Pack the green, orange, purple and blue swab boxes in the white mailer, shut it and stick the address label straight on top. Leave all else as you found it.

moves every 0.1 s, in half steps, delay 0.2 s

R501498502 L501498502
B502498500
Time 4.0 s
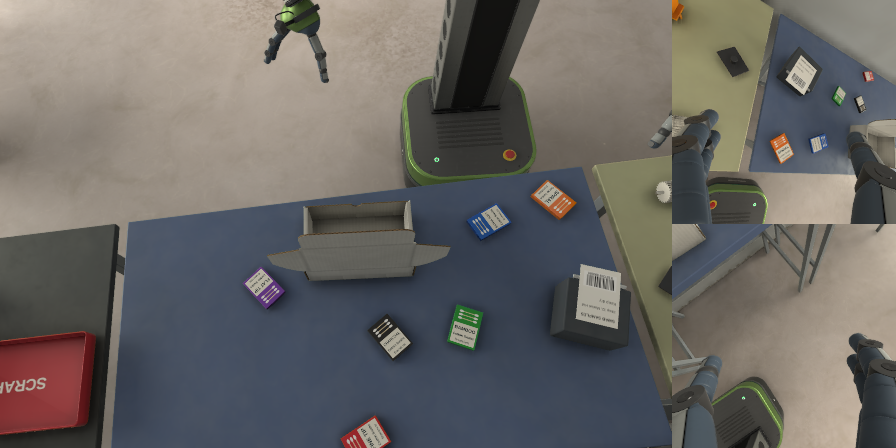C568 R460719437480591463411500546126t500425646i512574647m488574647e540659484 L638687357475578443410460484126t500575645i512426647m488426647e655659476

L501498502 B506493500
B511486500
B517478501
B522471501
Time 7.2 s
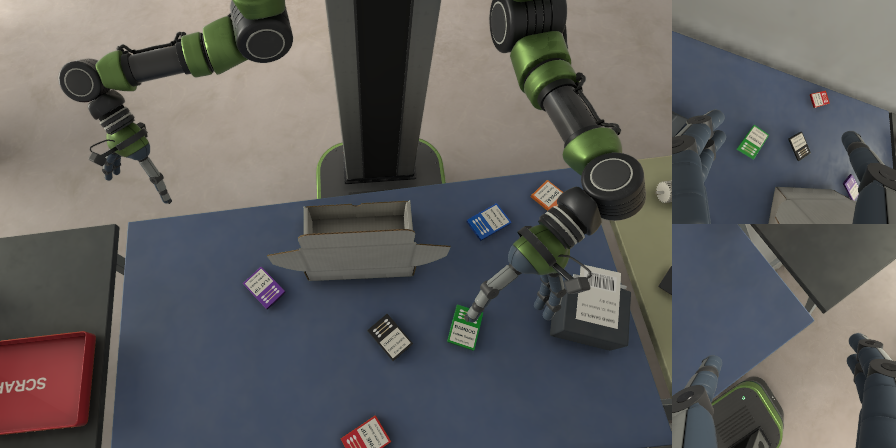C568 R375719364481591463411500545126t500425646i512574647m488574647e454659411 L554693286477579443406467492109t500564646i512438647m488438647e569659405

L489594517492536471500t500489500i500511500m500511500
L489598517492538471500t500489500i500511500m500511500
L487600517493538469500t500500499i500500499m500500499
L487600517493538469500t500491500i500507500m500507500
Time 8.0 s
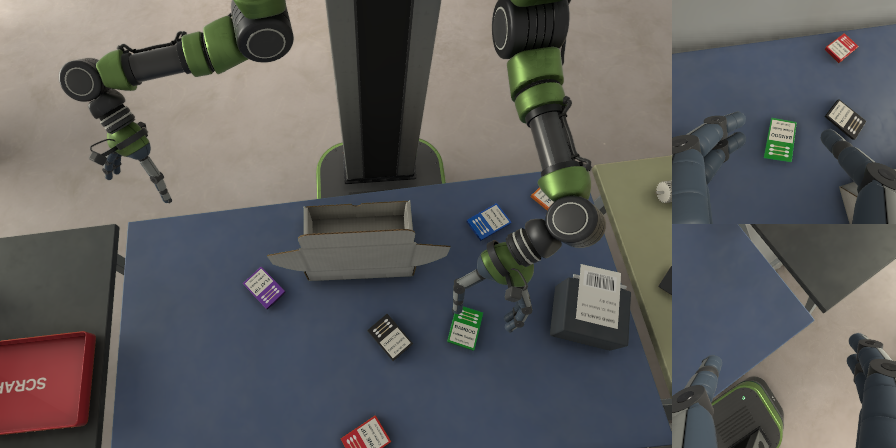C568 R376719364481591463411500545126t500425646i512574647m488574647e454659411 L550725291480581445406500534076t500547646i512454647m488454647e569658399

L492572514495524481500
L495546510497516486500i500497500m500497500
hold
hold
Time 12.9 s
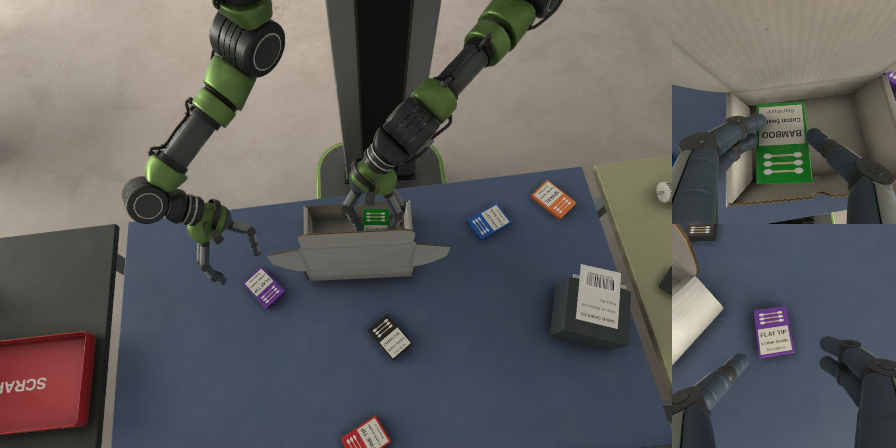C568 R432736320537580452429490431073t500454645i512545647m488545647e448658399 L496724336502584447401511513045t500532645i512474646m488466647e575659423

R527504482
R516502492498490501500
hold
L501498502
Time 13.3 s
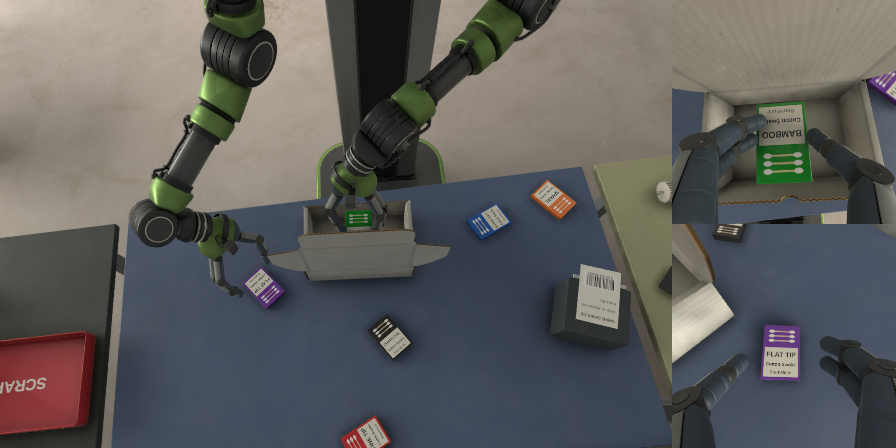C568 R436737316541579455437489423073t500454645i512545647m488545647e446657394 L493724336502585447401510512045t500532645i512474646m488466647e572659420

hold
R501498502
hold
hold
R503496503
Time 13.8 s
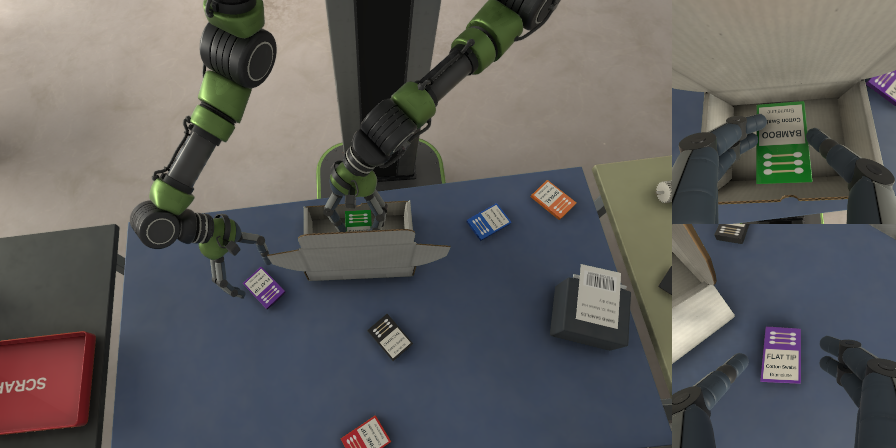C568 R436737316542579455437489423073t500454645i512545647m488545647e446657394 L493724336502585447401510512045t500532645i512474646m488466647e572659420

R504496505
hold
hold
hold
R507514495 L502530493
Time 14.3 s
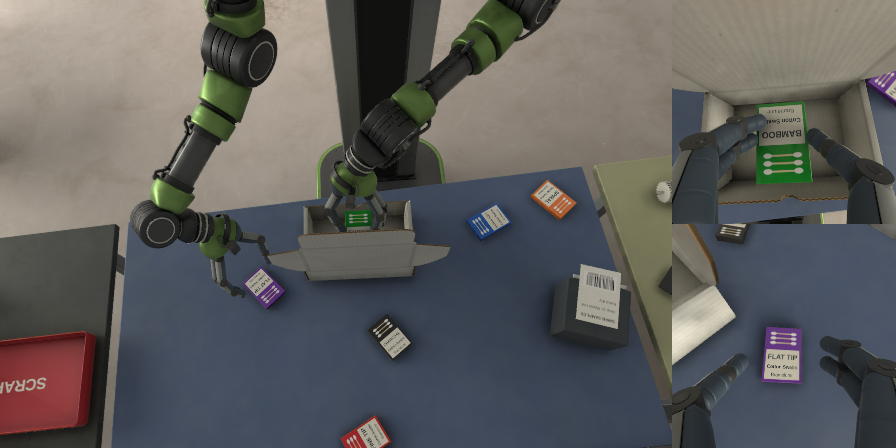C568 R437737317542579455437489423073t500454645i512545647m488545647e446657395 L493724336502585447401510512045t500532645i512474646m488466647e572659420

R511532490 L502562487
R515550484500498500500 L501594478
R517558483t500504500i500496500m500496500 L500608477
R514554486t500512500i500488500m500488500 L499602481
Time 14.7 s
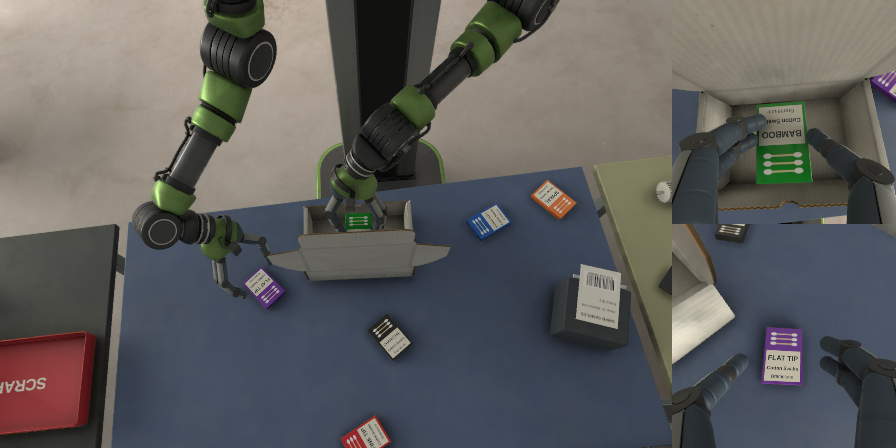C568 R438741315542579455438489423073t500454645i512545647m488545647e445656392 L493732334502585447401510512045t500532645i512474646m488466647e570659418

R510546492t500512500 L503586490t500495499m500508498
R506528498t500507500i500493500m500493500 L503556497t500498500m500503500
R503514501t500504499i500497499m500497499 L503530501t500501500i500499500m500499500
Rt500507499i500495499m500494499 Lt500502500i500498500m500498500
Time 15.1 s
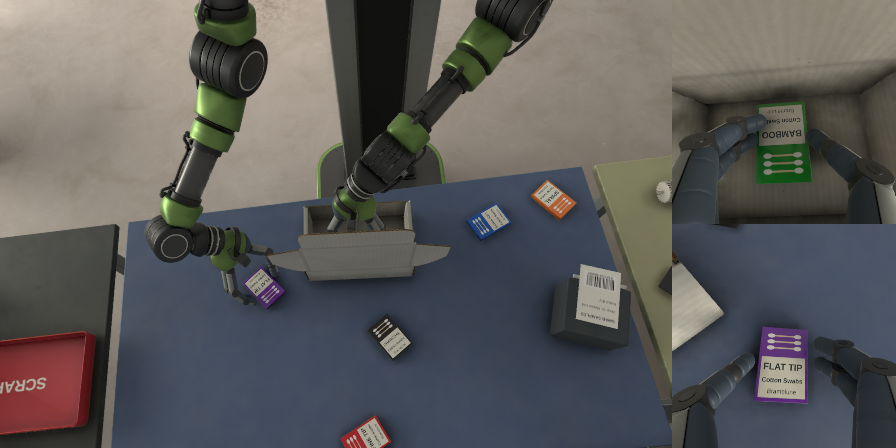C568 R439749313542579455438489422052t500465646i512534647m488535647e442654386 L493747331502585447401510512045t500532645i512474646m488465647e565659413

Rt500508499i500494499m500493499 Lt500504500i500496500m500497500
Lt500504500i500495500m500496500
Rt500507499i500496500m500491499 Lt500509500i500487501m500492500
Rt500507499 Li500488501m500496500
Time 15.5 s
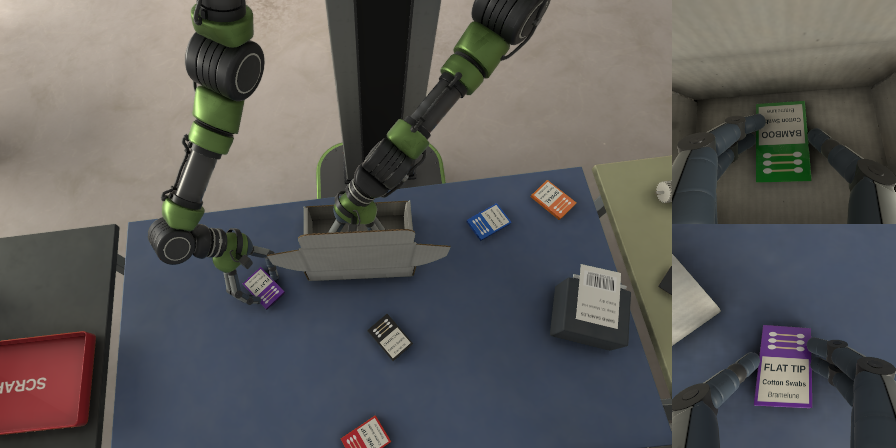C568 R440750313542579455438489422048t500467645i512530646m488535647e441654385 L493748331502585447401510512051t500535646i512471646m488462647e564659412

Ri500498500m500490499 Lm500498499
Ri500498500
R501490502 L501486502i500498500
R500466506501502502500 L500460506
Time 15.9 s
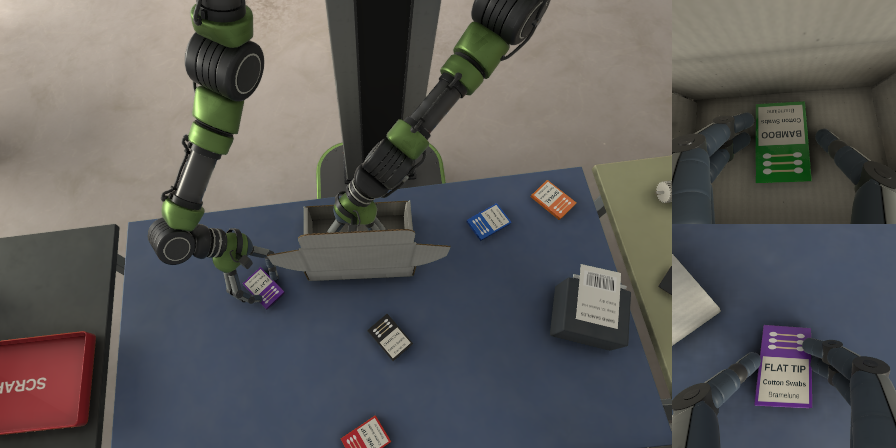C568 R440750313542579455438489422046t500467645i512526646m488534647e441654385 L493748331502585447401510512067t500543646i512459647m488458647e564659412

R501444519506508504500 L501426515
R503434544514516508500 L503394526
R508432567521524511500 L519382536498496501500t500507500i500493500m500494500
R517430583524530515500 L556392542499486503500t500515500i500485500m500485500
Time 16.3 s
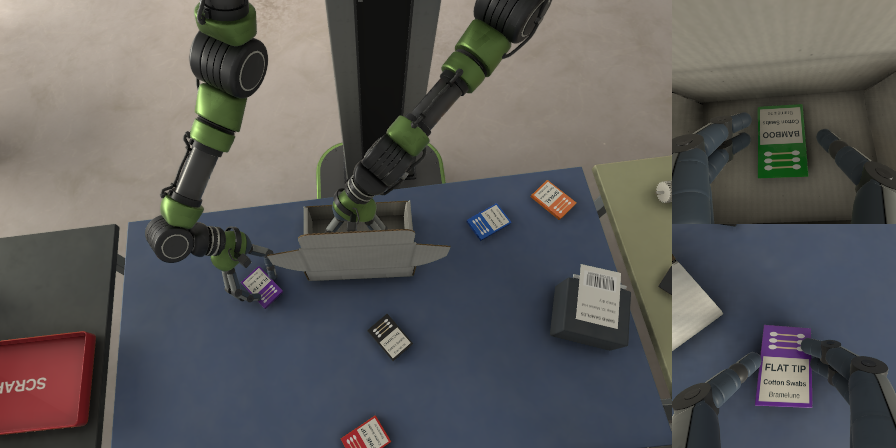C568 R439745314540580456436490423045t500468645i512525646m488534647e446657393 L492742332502585447401510512068t500543646i512459647m488458646e568659416

R531424585524536515500 L592414541498476505500t500515500i500485500m500485500
R551416577523538515500 L620440537498470505500
R572412563518540515500 L635464532498468505500
R594416547514540514500 L643486529499468504500
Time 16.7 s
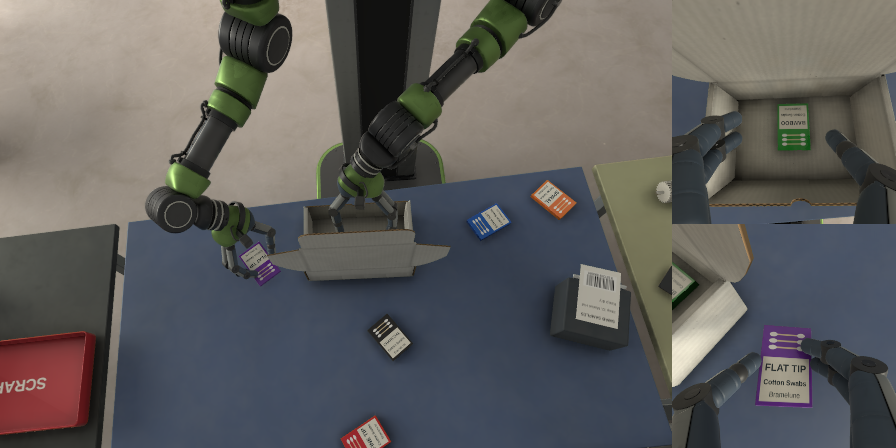C568 R443732328525589462424494436045t500468645i512525646m488534647e457659411 L504724339505585447400508502097t500558646i512444647m488443647e579658427

R611426530506538511500 L644502528499468503500
R623440517498538507500 L644516528501470502500
R631460510492536503500 L642526527500470500500
R636480506487536500500 L641534525500472500500
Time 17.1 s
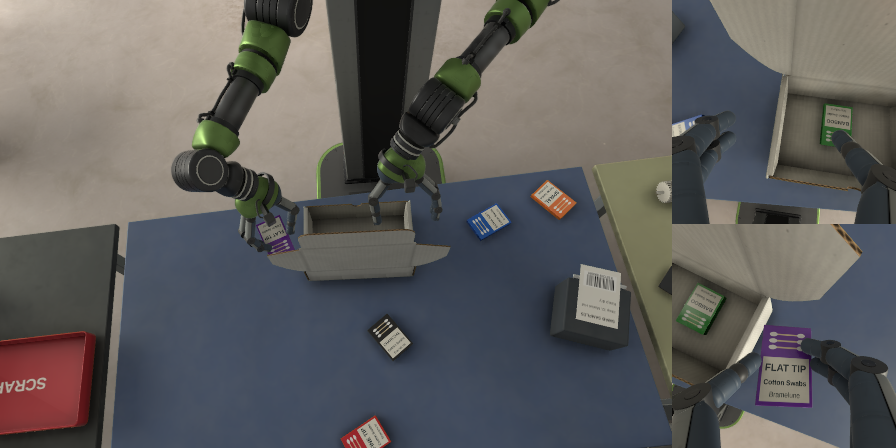C568 R456722333511592463413491451045t500468645i512525646m488534647e462658428 L524723343511585448401506487100t500559646i512443647m488442646e587654442

R636500506482534496500 L639542526499472498500
R633520509474532492500 L636550527499474498500
R622532513471530489500 L625552527501476496500
R597536514472524489500 L604548524501480496500
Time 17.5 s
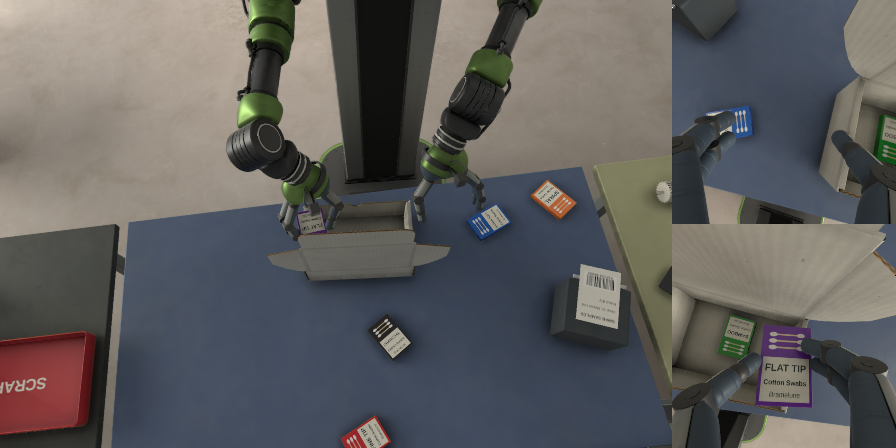C568 R477718334501590456406487470045t500468645i512525646m488534647e455655440 L547728347519585451404505472100t500559646i512443647m488442646e581649455

R569532513477516489500 L579536518501486496500
R539520509 L546522511
R518512504492504496500 L524512506
hold
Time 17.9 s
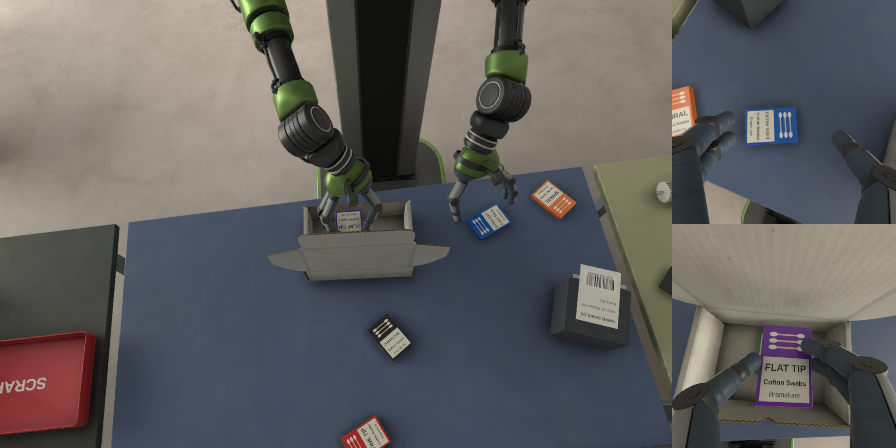C568 R492724336499583444402489485045t500468645i512525646m488534647e445653442 L564736351525585454408507462100t500559646i512443647m488442646e570648460

hold
hold
hold
hold
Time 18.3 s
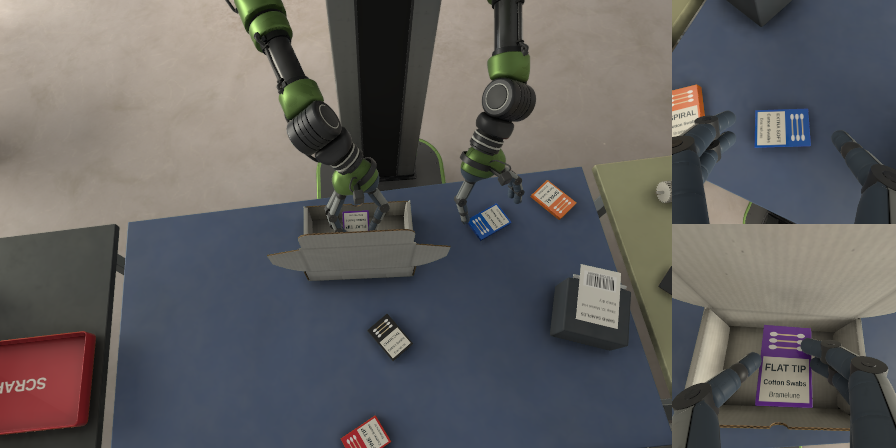C568 R493724336499582443402489485045t500468645i512525646m488534647e445653442 L565737351526585454408507462100t500559646i512443647m488442646e569648460

hold
R499502498 L499500498
hold
hold
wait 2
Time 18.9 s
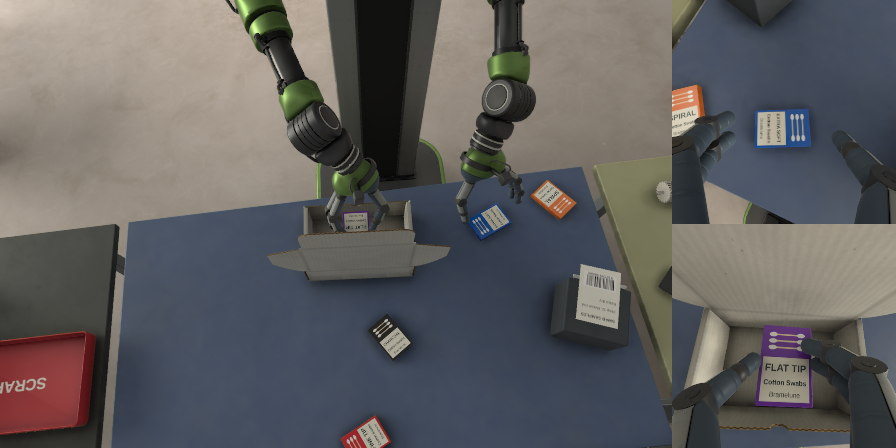C568 R493725336499582443402489485045t500468645i512525646m488534647e445653442 L565737351526585454408507462100t500559646i512443647m488442646e569648460

R499526492 L504516494
R498556484 L509534488
R498584477 L511552483
R498596477500498500500 L511560483t500496500i500503500m500505500
R498590482 L510558486t500489500i500511500m500512500
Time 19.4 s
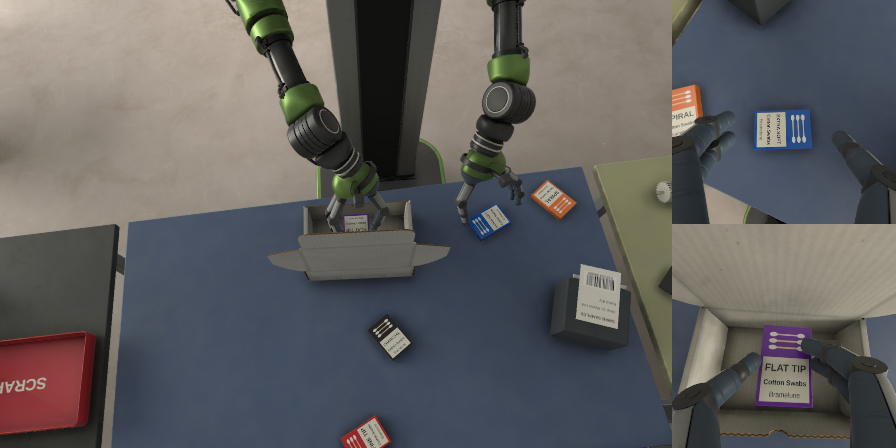C568 R493731334499582442402489485045t500468645i512525646m488534647e447655439 L566741349526585454408508462100t500559646i512443647m488442646e568650457

R498576488t500505500m500492499 L505548492t500488500i500511500m500512500
R499550496t500502500m500497500 L503532497t500489500i500511500m500505500
R500528500t500499500i500501500m500501500 Lt500496500i500504500m500505500
Rt500498500i500503500m500502500 Lt500499500i500499500m500501500
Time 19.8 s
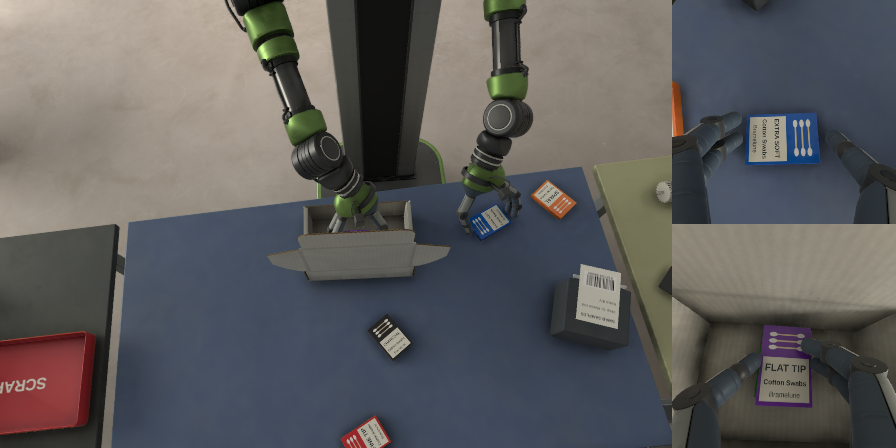C568 R493744331500582443402489485045t500468645i512525646m488535647e450657432 L567749347526585454408507462078t500548646i512453647m488452646e567652452

Rt500497500i500504500m500503500 Lt500497500i500501500m500505500
Rt500496500i500505500m500504500 Lt500493500i500504500m500508500
Rt500491500i500513501m500508500 Lt500492500i500505500
Rt500493500i500513501m500505500 Lt500491499i500505499m500509500
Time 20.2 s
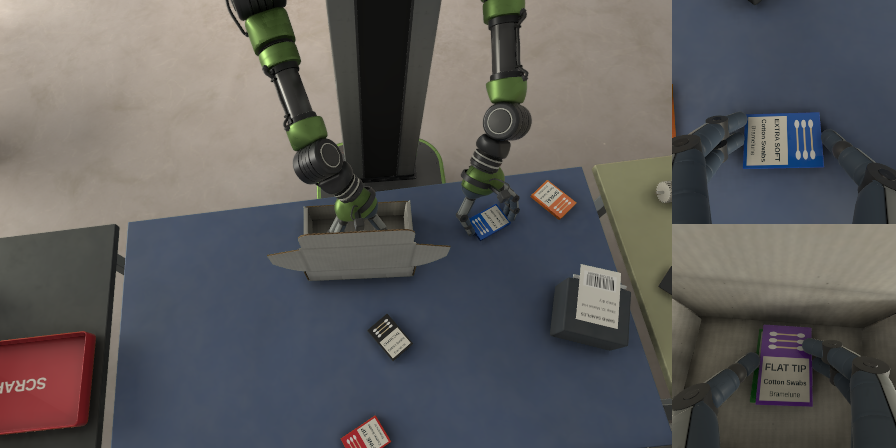C568 R493746331500582442402489484050t500465645i512528646m488537647e450657432 L567750347526585453408507462077t500547646i512455647m488452646e566652451

Rt500495500m500502499 Li500504500m500510500
Lt500491500i500503500m500511500
hold
Lt500493500m500509500
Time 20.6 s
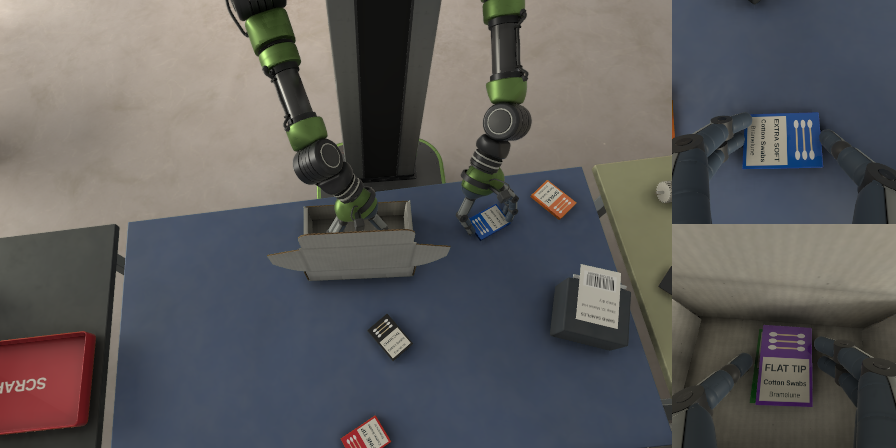C568 R493746331500582443402489484066t500458645i512541647m488542647e450657432 L567750347526585453408507462072t500545645i512460647m488453646e566652451

R501498502 Lt500495500i500499500m500508500
Lt500496500i500498500m500507500
hold
Lt500497500i500498500
Lt500495500i500500499m500509500
Lt500493500i500502500m500510500
Lt500491500m500511500
R501484502 L499488503i500502500
R500458506 L499464503t500492500m500510500
R494428513501500497500 L484436497500504500500t500494500i500499500m500509500
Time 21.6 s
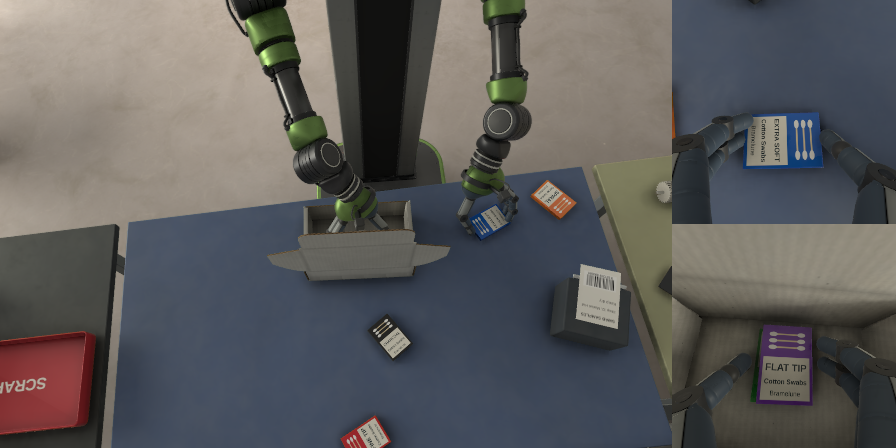C568 R493746332500582443402489484067t500457645i512542647m488542646e450657432 L567750347526585454408507462071t500545645i512461646m488453646e566652451

R483402523503500497500 L459416492500512500500t500496500i500498500m500508500
R458400519509500490500 L432412489501520502500t500497500i500497500m500507500
R426416506515502484500 L411416483499526503500t500498500
R397436491519502476500 L398428482499526503500t500495500i500499500m500509500
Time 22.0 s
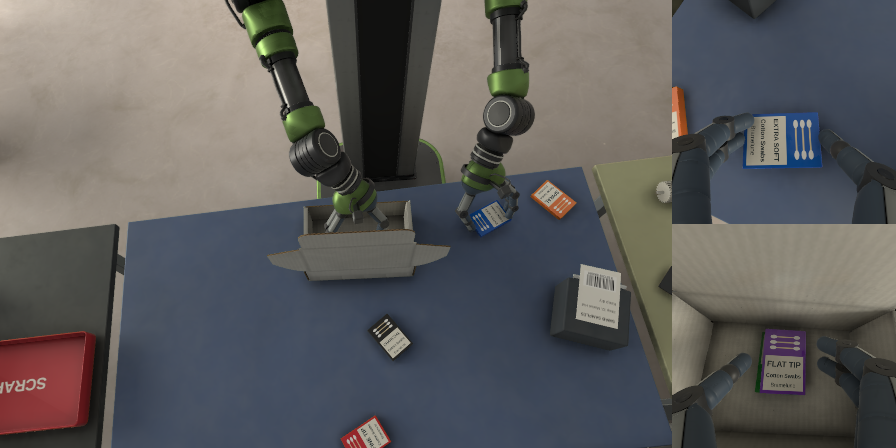C568 R492734334501583444402491484067t500457645i512542647m488542646e449655440 L563740347524585453407507465071t500545645i512461646m488452646e570651455

R380448480520502474500 L387440477499526503500t500492500i500502500m500511500
R371456474519504476500 L379450476501526502500t500491500i500503500m500512500
R366460472514506480500 L374460476500526500500
R363462475512510485500 L368466478500524500500m500511500
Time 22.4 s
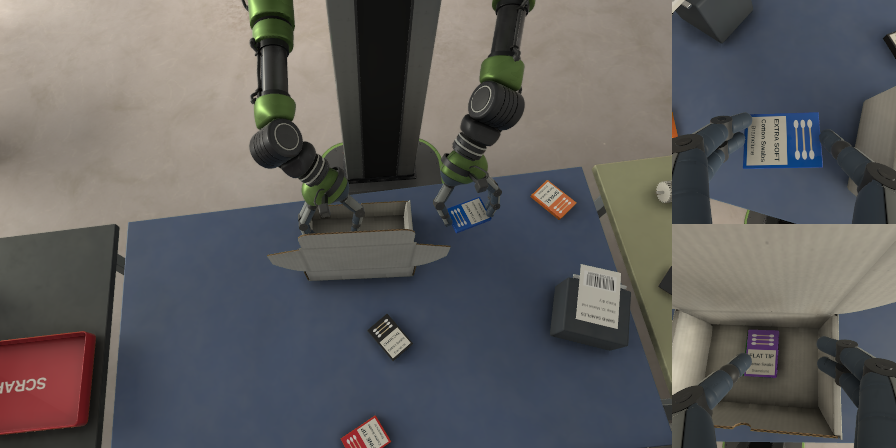C568 R476724333511587452401504485067t500457645i512542647m488542646e461655438 L547729344517585450403506479072t500545645i512460646m488453646e580651451

R362466478507512491500 L367474480500524500500t500494500i500499500m500510500
R362468478503514497500 L364482483500522500500t500496500i500498500m500508500
R363472480496518501500 L365490485500522500500t500497500i500497500
R363476480491520505500 L365496485500520500500t500497500m500507500
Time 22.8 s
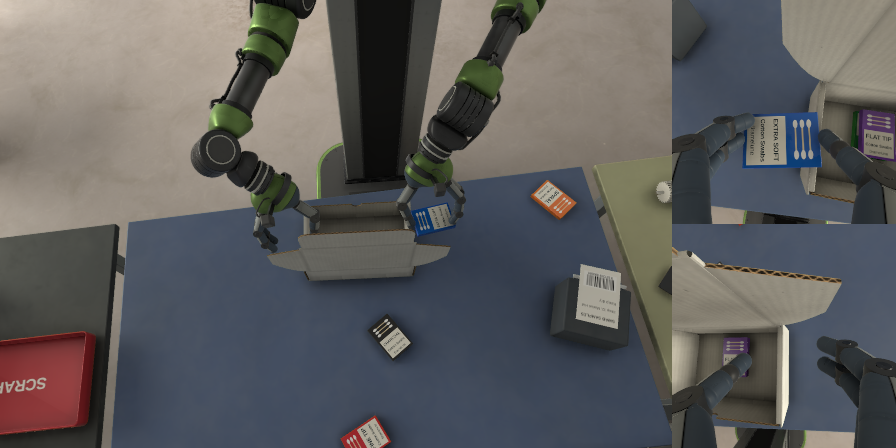C568 R455718329517589457401514490067t500457645i512542647m488542646e465658427 L526724339510585448401507492070t500544646i512462646m488452647e583655439

R363484482484522510500 L366502487500518500500t500495500i500500501m500510500
R365496481480524516500 L375504490500516500500t500492499i500503500m500512499
R374512482475526520500 L395506493500514500500
R389520481475526520500 L425506498
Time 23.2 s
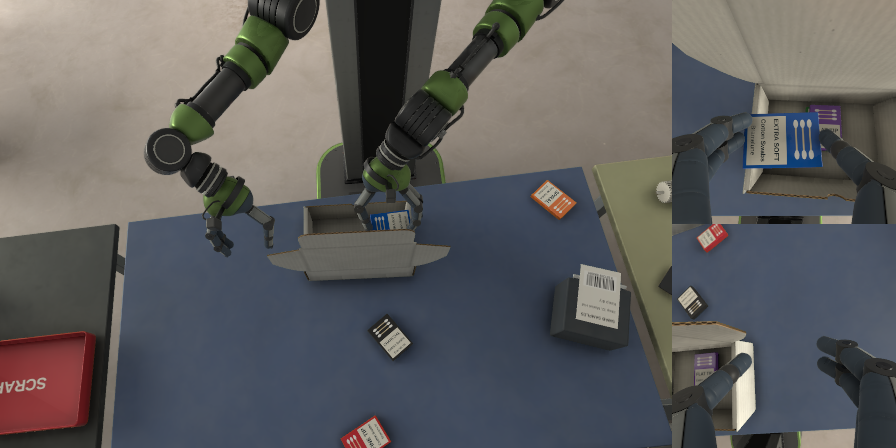C568 R431714324508586449401510502067t500457645i512542647m488542646e463659419 L502724336505585447400508503072t500545646i512460647m488452647e577658425

R414514480476522517500 L458504501t500494500i500499500m500510500
R443504483482516515500 L481500501t500496500i500498500m500508500
R468498488 Lt500497500i500497500m500507500
Lt500498500i500497500
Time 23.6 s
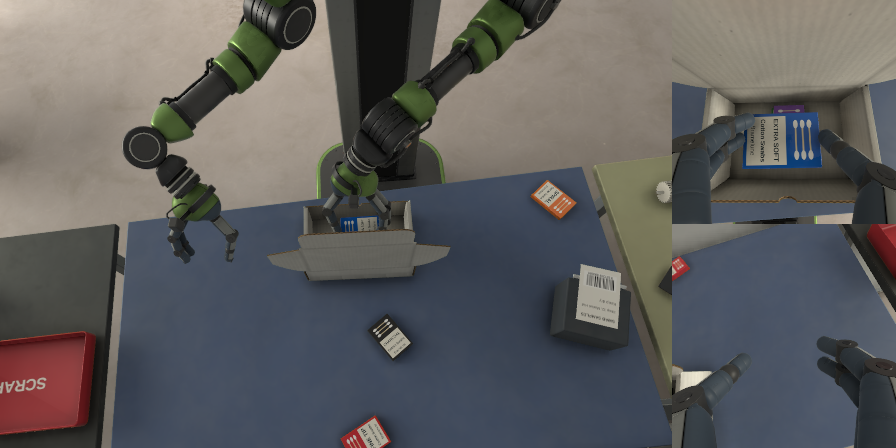C568 R416717321495579439401503512067t500457645i512542647m488542646e462659416 L493724336503585447401508507070t500544645i512462646m488452646e572659420

Lt500497500
Lt500494500i500501500m500510500
Lt500492500i500503500m500511500
Lt500491500m500512500
